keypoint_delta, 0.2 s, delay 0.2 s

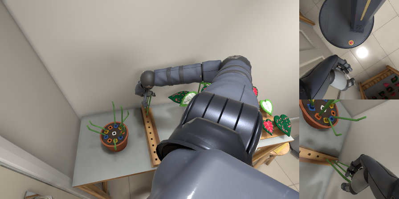R -7 595 557, 46 80 38, -88 35 32, 11, tips 15 12 125, 20 41 116, 5 34 96, -9 33 67, -20 34 63. L -51 1042 -416, 22 59 -78, 9 -80 -59, 21, tips 15 -29 124, 21 -64 125, 4 -65 125, -12 -65 122, -28 -67 109. Base. Head -56 49. Camera 1636, 0 75 66, 100 0 0

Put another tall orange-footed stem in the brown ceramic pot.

R500500500491503503509496497t498515499i500500500m500500500r499500500l501500500 L500500500500496497500504503t500500500i500500500m500500501l500500500 B500500500
